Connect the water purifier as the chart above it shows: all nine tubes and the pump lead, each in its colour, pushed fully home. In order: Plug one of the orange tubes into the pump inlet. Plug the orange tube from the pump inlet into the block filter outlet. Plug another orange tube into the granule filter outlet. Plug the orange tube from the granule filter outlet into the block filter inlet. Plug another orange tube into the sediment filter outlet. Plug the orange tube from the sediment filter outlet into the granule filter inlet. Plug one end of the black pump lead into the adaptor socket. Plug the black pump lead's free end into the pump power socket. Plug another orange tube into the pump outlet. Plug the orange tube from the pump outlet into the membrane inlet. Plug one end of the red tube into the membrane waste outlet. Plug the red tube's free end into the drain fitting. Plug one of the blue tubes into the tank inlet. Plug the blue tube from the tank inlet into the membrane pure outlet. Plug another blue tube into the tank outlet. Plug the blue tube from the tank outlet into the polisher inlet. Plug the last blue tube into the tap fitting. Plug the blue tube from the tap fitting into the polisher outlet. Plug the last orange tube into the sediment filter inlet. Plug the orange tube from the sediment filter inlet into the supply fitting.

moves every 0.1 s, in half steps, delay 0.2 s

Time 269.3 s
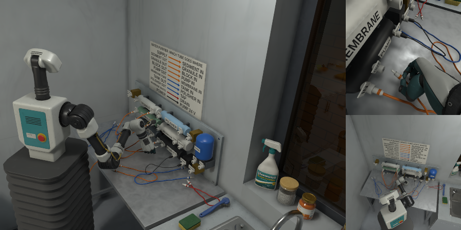C527 R481779678513583554552541425000t517537606i519553609m507545563r490544556l478542551e425750603

hold
hold
hold
hold
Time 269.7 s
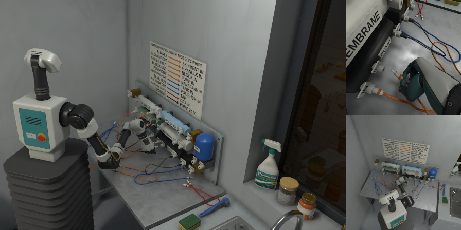C527 R481779678513583554552541425000t517537606i519553609m507545563r490544556l478542551e425750603

hold
hold
hold
hold
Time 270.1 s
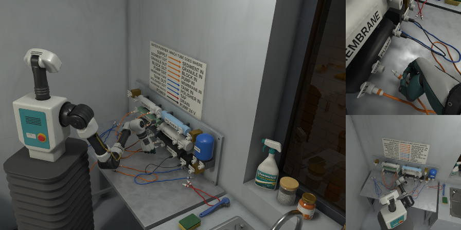C527 R481779678513583554552541425000t517537606i519553609m507545563r490544556l478542551e425750603

hold
hold
hold
hold
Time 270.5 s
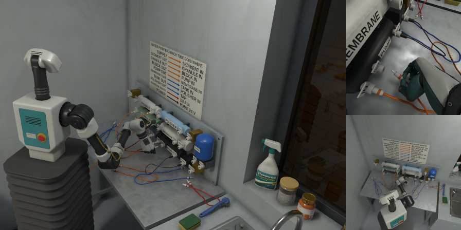C527 R481779678513583554552541425000t517537606i519553609m507545563r490544556l478542551e425750603

hold
hold
hold
hold
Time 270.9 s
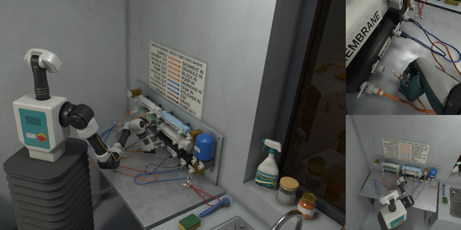C527 R481779678513583554552541425000t517537606i519553609m507545563r490544556l478542551e425750603

hold
hold
hold
hold
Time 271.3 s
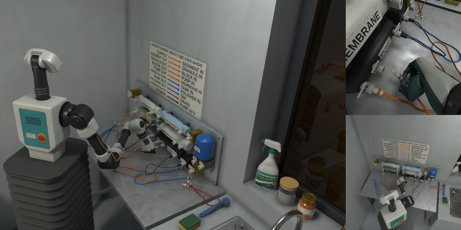C527 R481779678513583554552541425000t517537606i519553609m507545563r490544556l478542551e425750603

hold
hold
hold
R499506512
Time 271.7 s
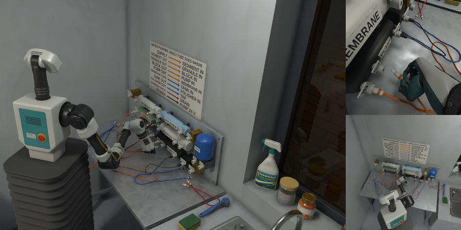C527 R481779678513583554552541425000t517537606i519553609m507545563r490544556l478542551e425750603

R505514526
R509508524
R515496514
R515492507
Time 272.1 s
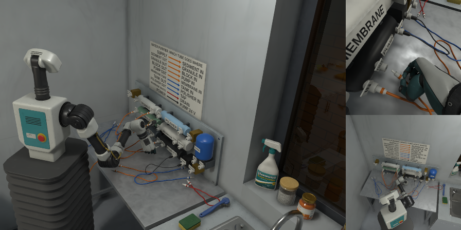C527 R482782682513583554552541425000t517537606i519553609m507545563r490544556l478542551e425749606

R511492505
R508492502
R506492501
hold
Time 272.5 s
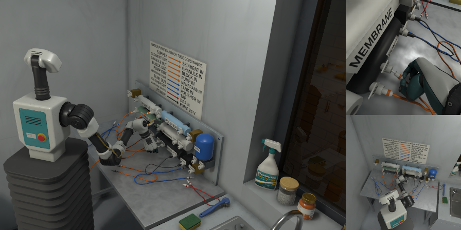C527 R485781683513583554551541425000t517537606i519553609m507545563r490544556l478542551e427748608

R502494502t502507497i502492496
Rt502508496i502491495
Rt502509495i502490494
Rt502510494i501489493
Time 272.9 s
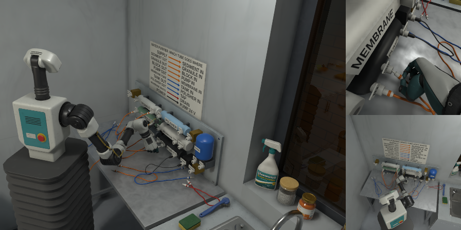C527 R485781683512584554551541424000t517537607i520553609m507545563r490544556l478542551e427748608

Rt501511494
Rt502512493i502488492
R502494500
R502492498i502488492
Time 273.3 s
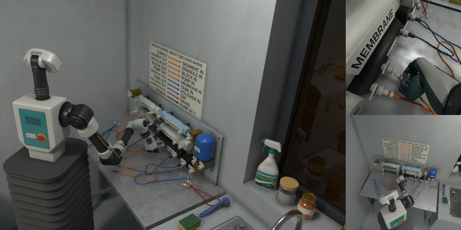C527 R485781683513583554551541425000t517537606i519553609m507545563r490544556l478542551e427748608

R502488498
R503484495
R506480491
R508478492
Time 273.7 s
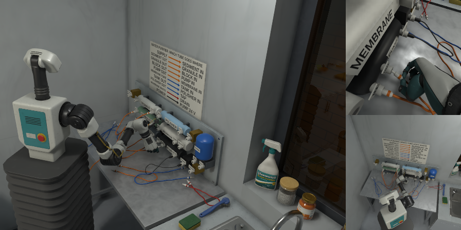C527 R485780683512583554551541425000t517537607i520553609m507545563r490544556l478542551e428748608

R510480492
R509484496
R508490500
R507494506
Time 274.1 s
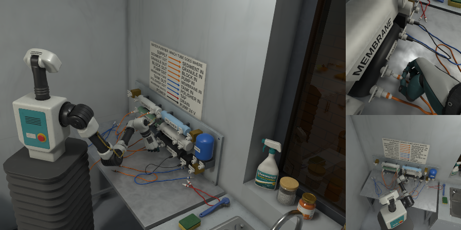C527 R486778681512583554552541425000t517537607i520553609m507545563r490544556l478542551e430747606

R508494510
R510490512
R511488515
R513484515
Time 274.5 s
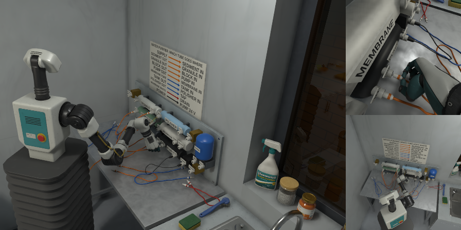C527 R487778682512584553551541424000t517537607i520553609m507545563r490544556l478542551e430747608

R517482514
R522482511
R523484509
R521490509
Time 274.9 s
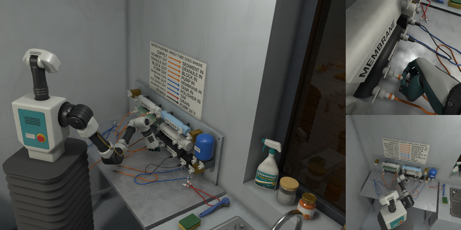C527 R488778682512584553551541424000t514538606i519554610m507545563r490544556l478542551e431746609

R515492507
R505492503
R498492500
R494492499
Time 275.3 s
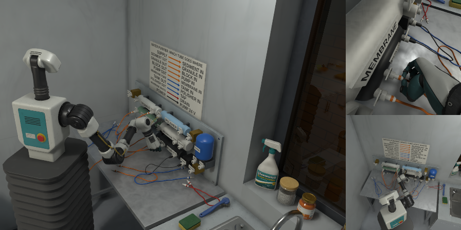C527 R489778682512584553551541424000t514538606i520554609m507545563r490544556l478542551e431746608

R493492496
hold
hold
R500492500
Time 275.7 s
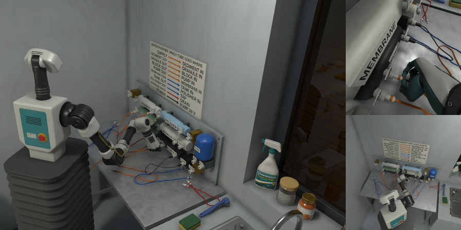C527 R488778682513584554551541425000t515538606i520554610m507545563r490544556l478542551e431747607

R503492503
hold
hold
hold
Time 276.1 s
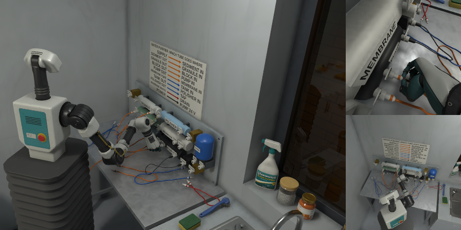C527 R488778682512584553551541424000t515538606i520554610m507545563r490544556l478542551e431746608

hold
Rt504510495i501489492m500500501r499499501l500500501
Rt503504497i500496495m500499505r500498503l501498502
Rt502497500i499504497m500498508r500499505l501498505
Rt503494501i499507498m500500506r500499505l501498507
Ri499507499m499500506
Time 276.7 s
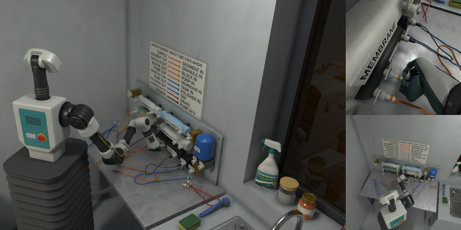C527 R489778683512583554551541425000t515537606i519556608m507543568r490542559l479540553e431746608

Rm499500505r500500502
Rt500499500i499501501m500500503r500500502l500500502
Rr500500502
R486496491500496500500i500499500r500500502
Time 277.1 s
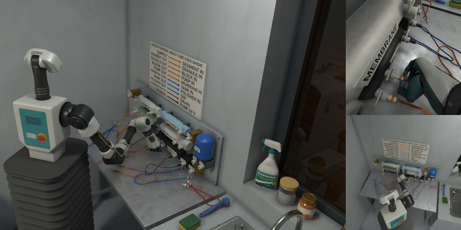C527 R489777683513583554552541425006t518532607i518563608m506543574r490541563l479539559e431746608

R468494479502490498500
R445490461503478497500r500499501
R425484443503466495500r500499501
R417482431499454494500
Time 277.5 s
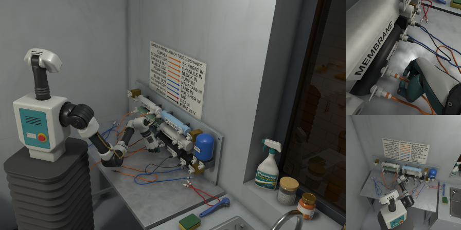C527 R483777679509583556558541430006t518532607i518562608m507544574r490541565l479539560e428749601

R420484427493446494500
R432486434487442493500
R448488446486440491500
R463492455482440488500
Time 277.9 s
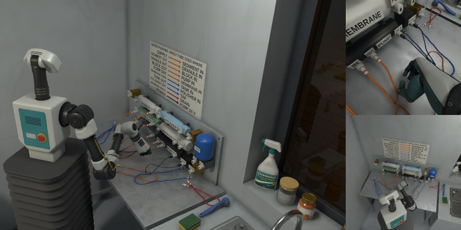C527 R466773663493585552582535455006t518532607i518562608m507544574r490540566l479539560e423754579

R472494461481442486500
R479492467479442485500
R486494470477444485500
R491494476477446483500
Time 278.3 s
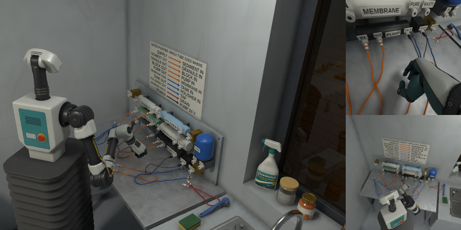C527 R459773654482592534597522490006t518532607i518562608m507544574r490540566l479539560e423752567

R494496480479448485500
R497496485481456486500
R500496492484466488500
R498496498489478494500
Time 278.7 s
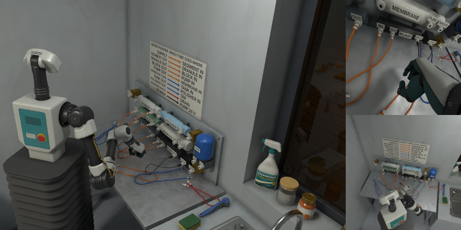C527 R459772648485598512596512525006t518532607i518562608m507544574r490540566l479539560e427750561

R498498500495486497500
R498498502498494498500
hold
hold
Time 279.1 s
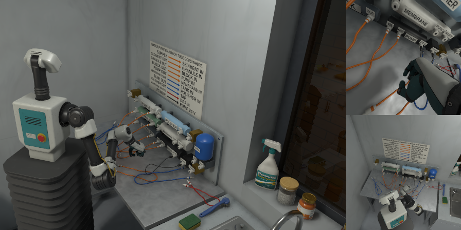C527 R459772647487599506593510536006t518532607i518562608m507544574r490540566l479539560e428749561

hold
hold
hold
R499498504
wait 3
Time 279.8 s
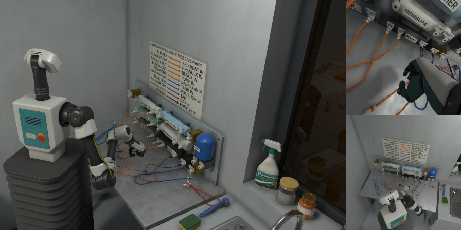C527 R459772647487599506593510535006t518532607i518562608m507544574r490540566l479539560e427749561

R498498502
B501501499
B501502498
B502503498
B503504497
B504505496
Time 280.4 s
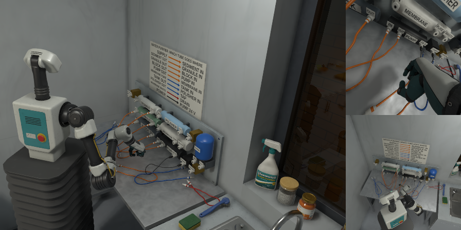C527 R459772647487599506593510535006t518532607i518562608m507544574r490540566l479539560e426750562

B504506495
B505506495
B505507494
B505508494
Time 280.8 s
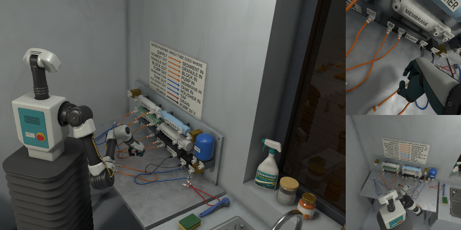C527 R458772648487599506594510534006t518532607i518562608m507544574r490540566l479539560e424750563

B506508493
B506508493
B506508493
B506508493
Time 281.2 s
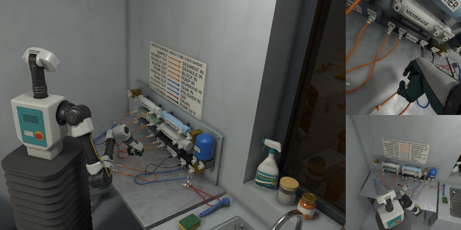C527 R456772649488599506594510532006t518532607i518562608m507544574r490540566l479539560e421750565

B506508493
B506508493
B506508493
B505508494
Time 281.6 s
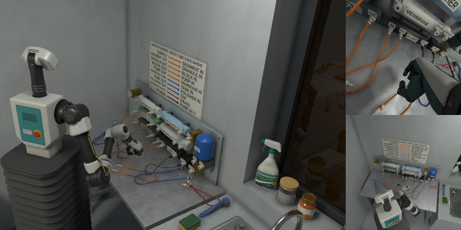C527 R455772651488599506595510530006t518532607i518562608m507544574r490540566l479539560e418749567

B505507495
B505506495
B504505495
B503505496
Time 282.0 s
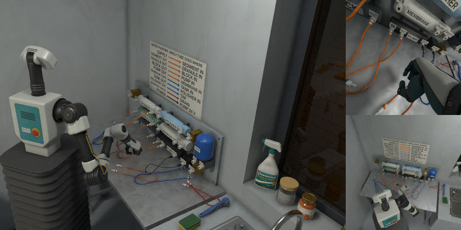C527 R453772652488599507595510528006t518532607i518562608m507544574r490540566l479539560e415749568

B502504497
B502502498
B501501499
hold
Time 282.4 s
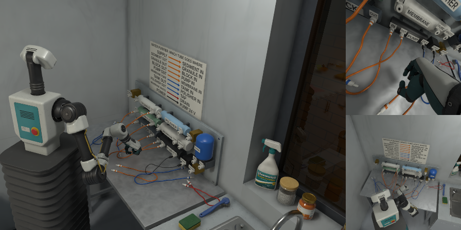C527 R452772652488599507596510527006t518532607i518562608m507544574r490540566l479539560e413749569

B500501500
hold
B501501499
hold
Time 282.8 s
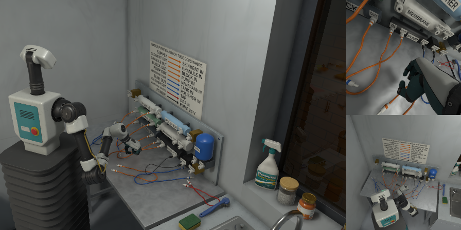C527 R452772652488599507596510527006t518532607i518562608m507544574r490540566l479539560e413749569

B501501499
B501501499
B501502498
B502502498
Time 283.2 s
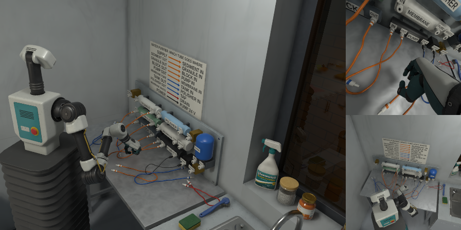C527 R452772653488599507596510527006t518532607i518562608m507544574r490540566l479539560e412749570

B502503498
B502503498
B502503497
B502503497
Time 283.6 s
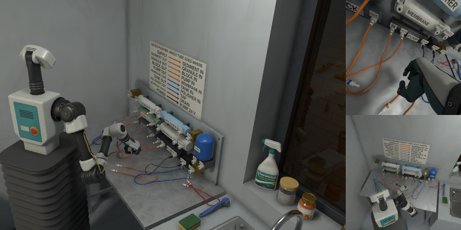C527 R451772653488599507596510526006t518532607i518562608m507544574r490540566l479539560e411750571

B502503497
B503503497
B503504497
B503504497
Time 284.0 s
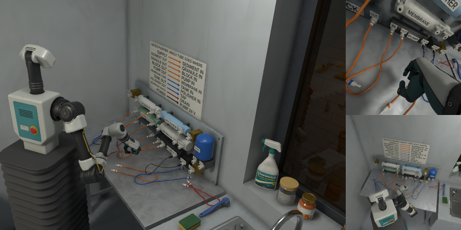C527 R451772653488599507596510525006t518532607i518562608m507544574r490540566l479539560e410749571

B503504497
B503504497
B503504497
B503504496
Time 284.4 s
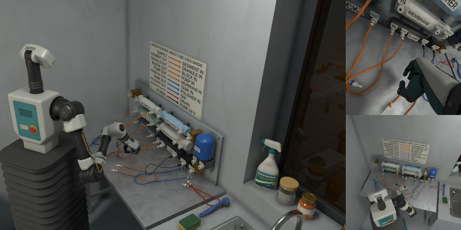C527 R450772654488599507596510524006t518532607i518562608m507544574r490540566l479539560e409750573

B503504496
B503504496
B503505497
B503505497
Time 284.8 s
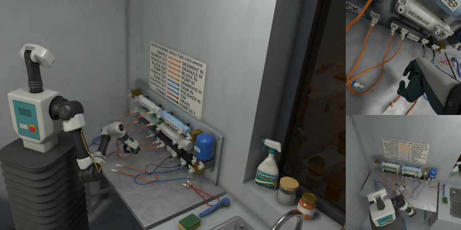C527 R450772655488599507597510523006t518532607i518562608m507544574r490540566l479539560e407749574

B503504496
B503504496
B503504497
B503504497
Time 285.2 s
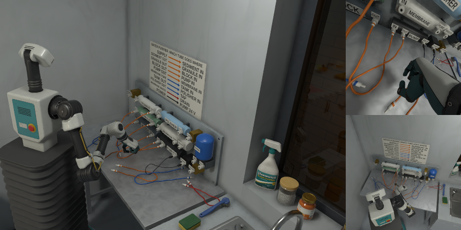C527 R448772656488599507597510522006t518532607i518562608m507544574r490540566l479539560e405749575

B503504496
B503504496
B503504497
B503504497
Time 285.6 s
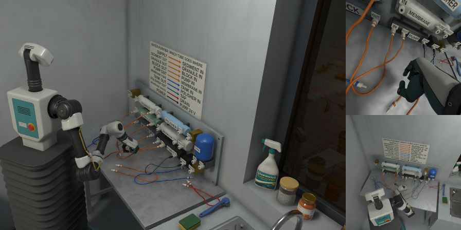C527 R448772656488599508597510521006t518532607i518562608m507544574r490540566l479539560e404749576

B503504497
B502503497
B502503498
B502503498
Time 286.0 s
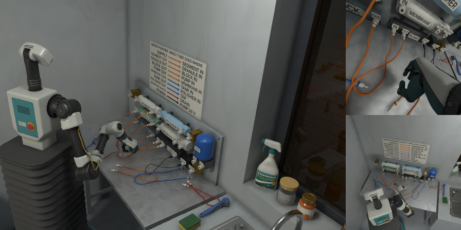C527 R447772657488599508597510520006t518532607i518562608m507544574r490540566l479539560e402749577

B502503498
B502502498
B502502498
B501502498
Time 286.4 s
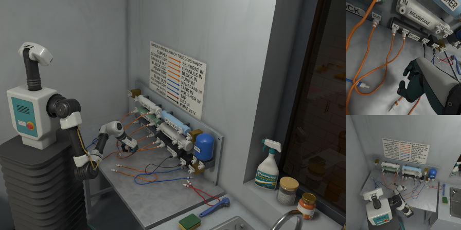C527 R447772658488599508598510520006t518532607i518562608m507544574r490540566l479539560e401749578

B501502498
hold
B501501499
hold
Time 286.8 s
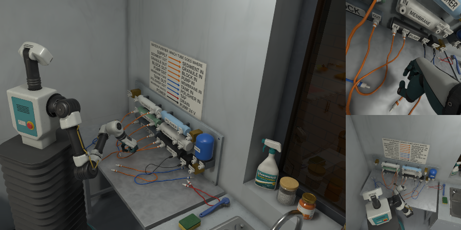C527 R446772658489599508598510519006t518532607i518562608m507544574r490540566l479539560e401749578

hold
hold
B500501500
B501502499
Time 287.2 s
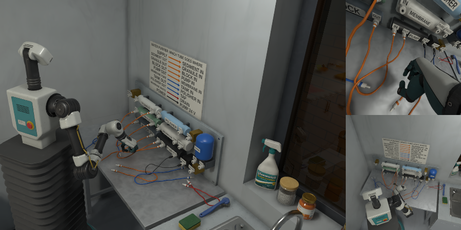C527 R446772658488599508598510519006t518532607i518562608m507544574r490540566l479539560e400749578

B502503497
B503504496
B504506496
B505506495
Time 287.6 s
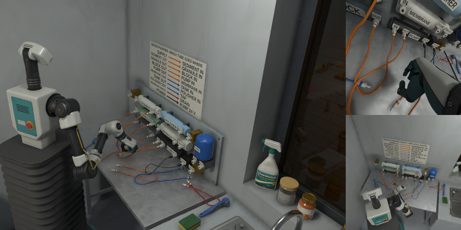C527 R446772658489599508598510518006t518532607i518562608m507544574r490540566l479539560e399750579

B505507494
B506508493
B506508493
B506508493
